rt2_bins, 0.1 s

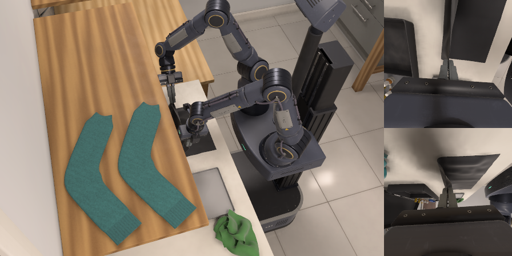R 432 -205 91, 6 71 -70, -100 1 -7, 2. L 430 31 92, 12 -10 -99, -99 0 -13, 2. Base. Camera 724 866 1466, -20 -54 -82, -95 30 3

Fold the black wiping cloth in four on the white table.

0 120 128 125 129 126 128 255 119 128 125 128 125 130 255 128 128 128
